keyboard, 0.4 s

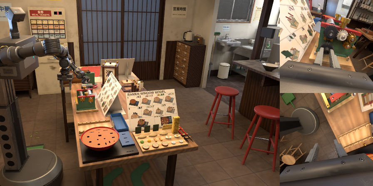R -544 659 1646, -1 100 1, 100 1 5, 49. L -469 855 2045, 29 26 -92, -95 0 -31, 20. Base. Camera 941, 2 38 93, 100 -4 0

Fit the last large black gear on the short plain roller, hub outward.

L> r1 s2 x20
